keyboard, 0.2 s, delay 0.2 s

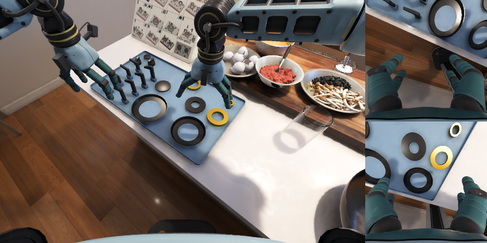R 66 373 353, 1 100 0, 95 -1 -30, 112, tips 18 -75 126, 19 75 126, -19 75 126, -19 -76 125. L -236 322 339, 2 100 2, 96 -1 -28, 88, tips 19 52 131, 19 -52 131, -19 -52 131, -19 52 131. Base. Head 0 55. Camera 522, 0 82 57, 100 0 0

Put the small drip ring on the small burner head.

R> a10 f27 s8 q5
